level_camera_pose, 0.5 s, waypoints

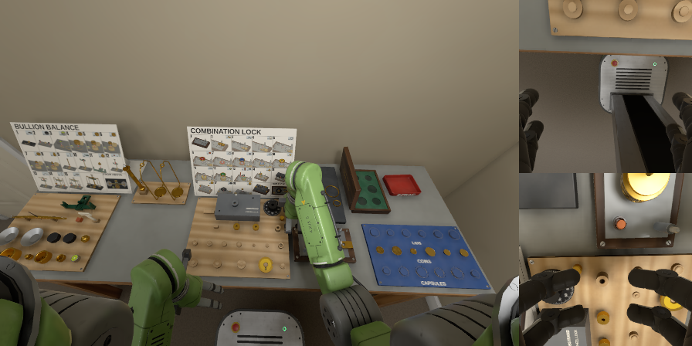R 110 689 325, -1 100 1, -3 1 -100, 41, tips 18 -30 133, 18 28 130, -18 28 130, -18 -28 130. L -183 676 87, 0 100 0, 100 0 -2, 126, tips 18 74 147, 18 -74 147, -18 -74 147, -18 74 147. Base. Camera 796, 0 79 61, 100 0 0
R527672331499600501497501400041t500500500i500500500m500500500r500500500 L454669272500600500600500498126t500500500i500500500m500500500r500500500 B500500500

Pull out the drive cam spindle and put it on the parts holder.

R552672320500600500497500400041t500499498i500498499m500498499r500503500
